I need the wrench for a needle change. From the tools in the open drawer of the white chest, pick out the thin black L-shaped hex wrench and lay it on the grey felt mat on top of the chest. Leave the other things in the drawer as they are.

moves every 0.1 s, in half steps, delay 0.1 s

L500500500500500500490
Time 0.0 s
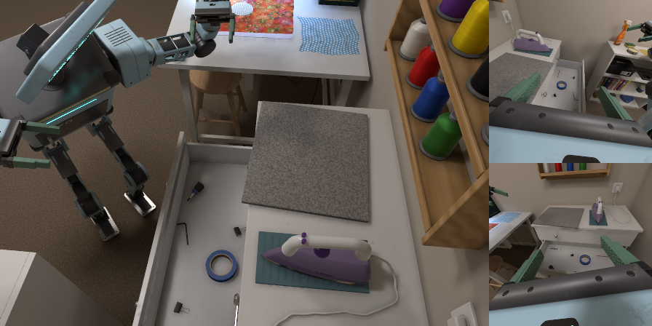C555 R383680389595531509515484403110e282712351 L474683494496533406401508507110e456736566

L505504485
L515510463497498499500
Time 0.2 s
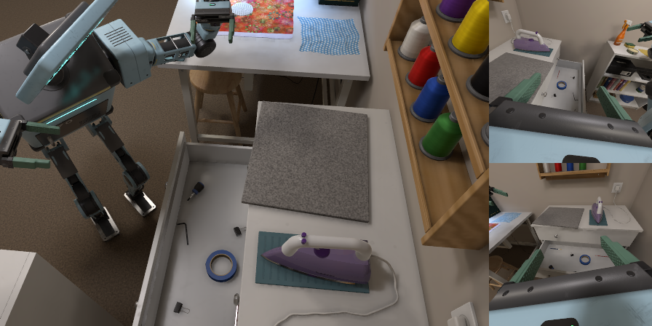C555 R383680389595531509515484403110e282712351 L474683494496533406401508507101e456736566

L523520434493496500500
L528530412491492501500
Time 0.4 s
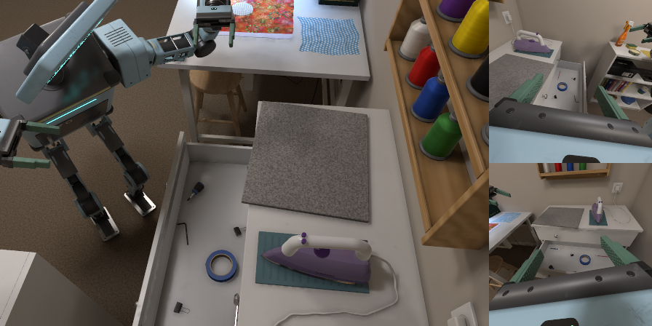C555 R383680389595531509515484403110e282712351 L476684489497532405400508506100e456736566

L528540403488488500500
L523546404487486501500
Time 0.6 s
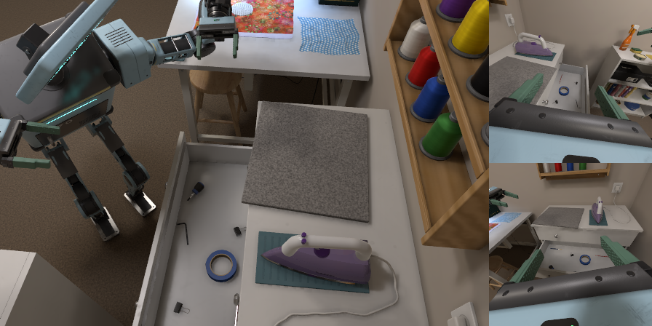C555 R383680389595531509515484403110e282712351 L479688478500529404400508502100e456736566

L519554404485484502500
L514562407485484502500
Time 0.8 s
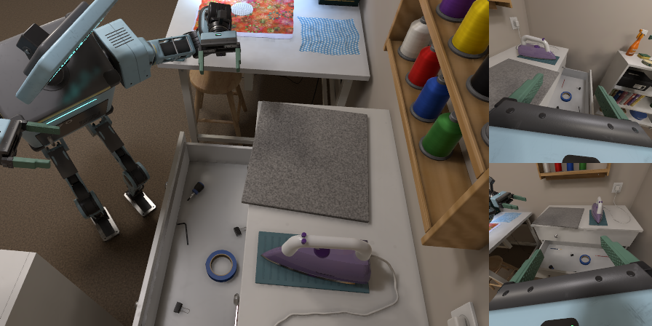C555 R383680390595531509515484403110e282712351 L482693468505524403400507497100e455738566

L506568414485486502500
L502572419486486504500
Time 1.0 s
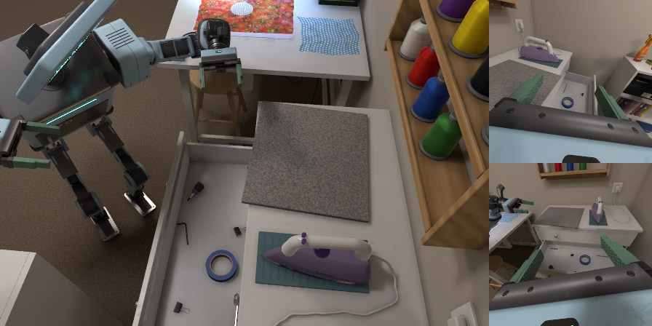C555 R383680389595531509515484403110e282712351 L483700458510519402401506491100e455739566

L497578422491488505500
L490584426494490506500
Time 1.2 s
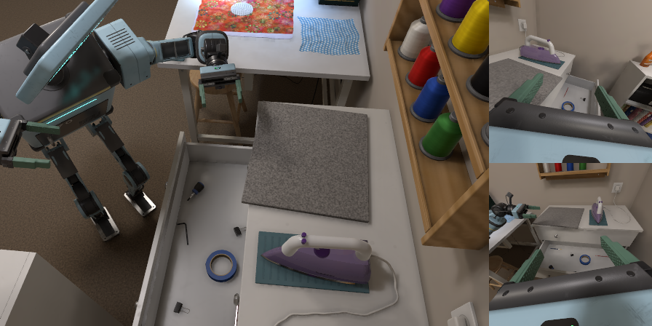C555 R383680390595531509515484403110e282712351 L483708449515515402401504485100e454740566

L486582436499492505500
L486576446504494507500
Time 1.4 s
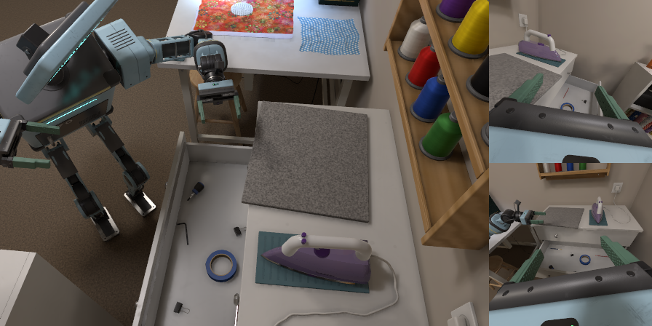C555 R383680389595531509515484403110e282712351 L482718441518514403402501482100e456738565

L487574452509494506500e524494474
L486580454513496506500e519524462
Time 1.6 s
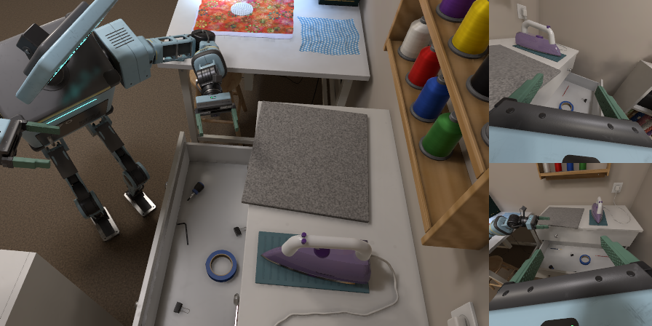C555 R383680390595531509515484403110e282712351 L480726436520516403402500480100e458736563

L484586454517496508500
L478592452522498510500
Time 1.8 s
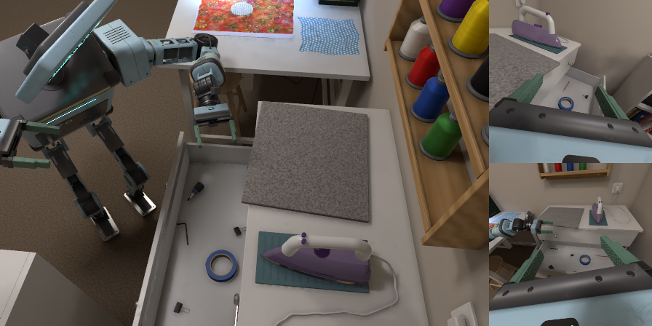C555 R383680390595531509515484403110e282712351 L478735431520522405402498479100e460738559

L474600453530500510500
L474600457534500510500
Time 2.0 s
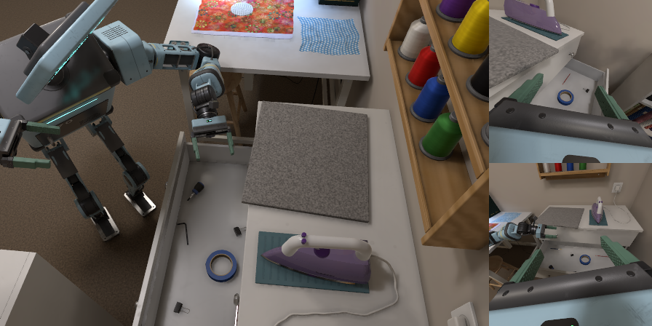C555 R383680390595531509515484403110e282712351 L476745425520531407403497478100e461746553

L474598462537502508500
L474592469538504509500
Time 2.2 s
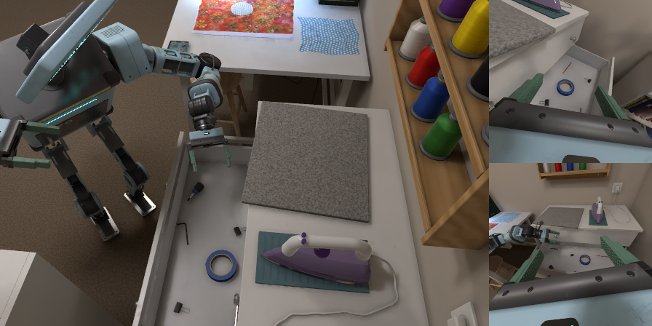C555 R383680389595531509515484403110e282712351 L473756420519544412403496478100e462752545

L474586473538502509500
L476582477539502507500
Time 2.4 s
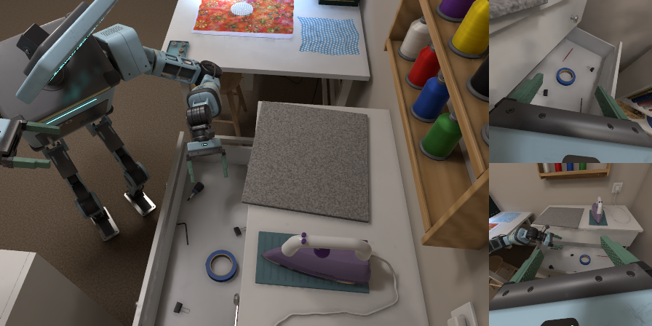C555 R383680389595531509515484403110e282712351 L470766417516556419402496479100e463755538

L478580479539504507500
L479580480537502508500
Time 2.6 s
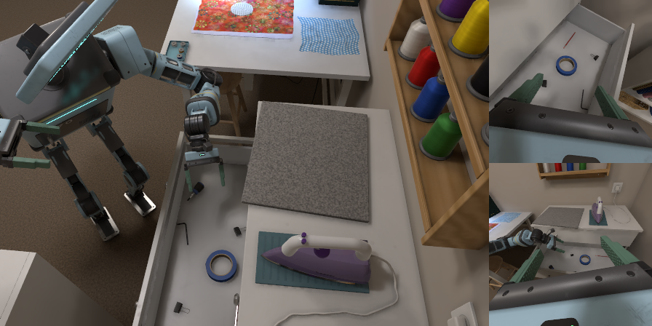C555 R383680389595531509515484403110e282712351 L467774415514568428402498479100e463758530

L480578482537502508500
L478578483539502507500
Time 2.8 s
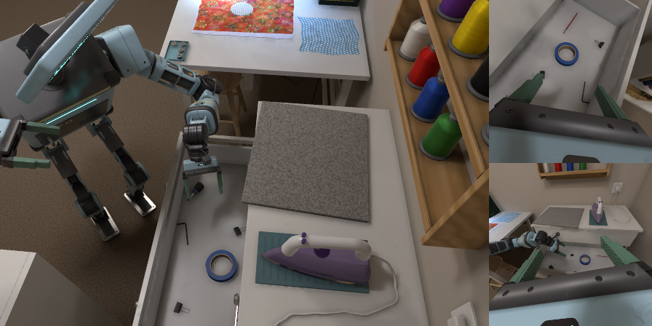C555 R383680390595531509515484403110e282712351 L464783412511578438402498480100e463761523

L478580483538502505500
L475588482536502506500
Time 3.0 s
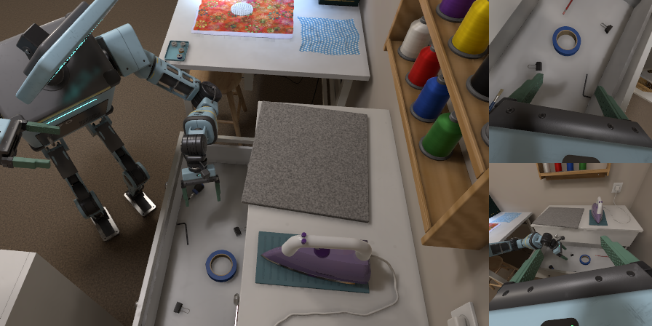C555 R383680390595531509515484403110e282712351 L462792411508586450402498481100e462762515

L475596482535502504500
L478592483525502503500
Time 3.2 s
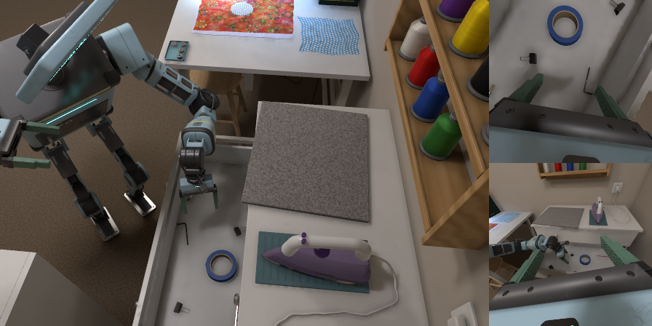C555 R383680389595531509515484403110e282712351 L459802409506593463402499481100e460764507

L482582483513502502500
L486566485
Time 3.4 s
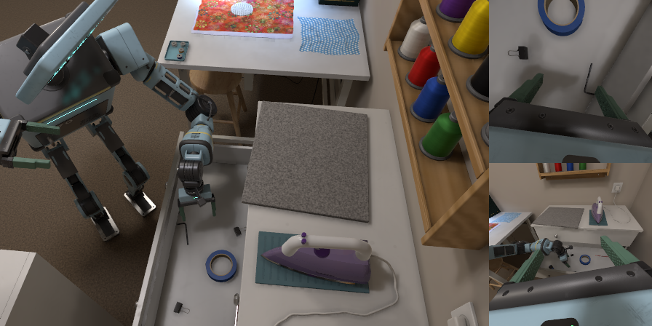C555 R383680389595531509515484403110e283712351 L457812407505595470402500482100e458766501

L491546489
L496526493
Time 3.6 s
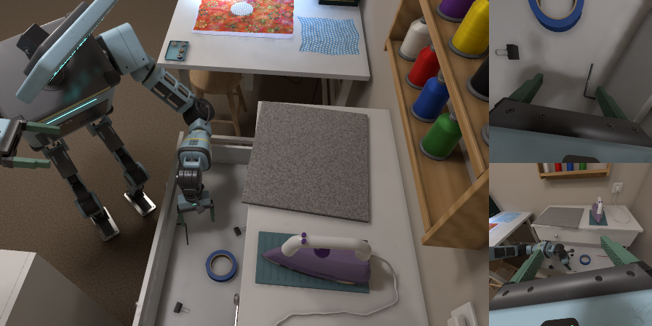C555 R383680390595531509515484403110e282712351 L455818405505596471402500483100e455768498

L498512497
hold
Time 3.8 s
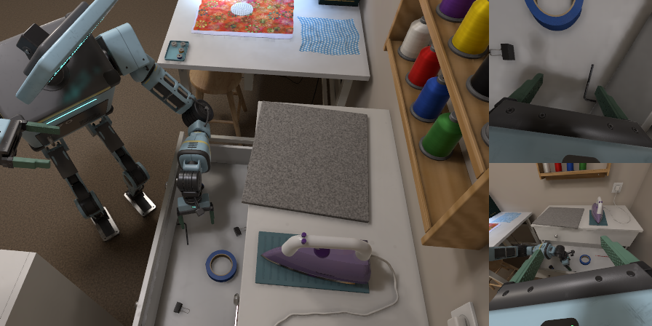C555 R383680389595531509515484403110e282712351 L455821404505596471402500483100e454769498

hold
L495512499
